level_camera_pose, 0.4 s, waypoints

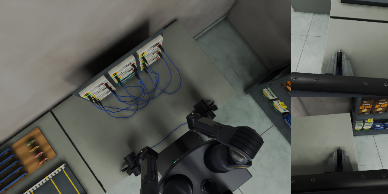R 341 1244 113, 56 70 44, 61 0 -79, 11. L -130 1244 -236, -58 70 -41, -58 0 81, 12. Base. Camera 1260, -2 99 12, 100 2 0
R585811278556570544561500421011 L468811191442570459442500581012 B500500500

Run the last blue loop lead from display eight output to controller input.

R585809278555571544563500422000 L467809192442571460443499582000
